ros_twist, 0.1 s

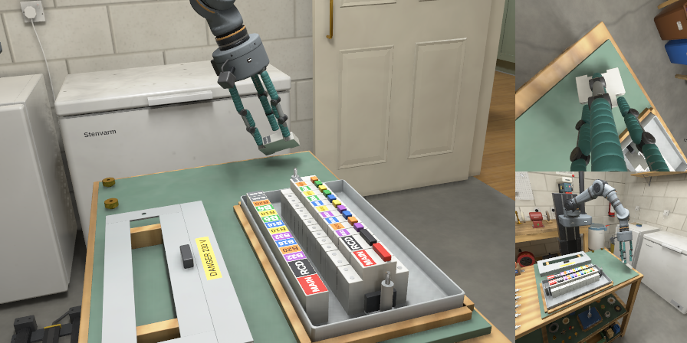R 704 162 91, 34 -3 -94, 94 12 33, 52. Base. Camera 436 -789 428, 22 89 -40, 97 -26 -5

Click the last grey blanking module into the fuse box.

twist: {linear: {x: -0.067, y: 0.009, z: 0.008}, angular: {x: -0.94, y: 0.32, z: 0.68}}
gripper: {position: 0.043}
cmd_vel: {linear: {x: 0.000, y: 0.000}, angular: {z: 0.00}}
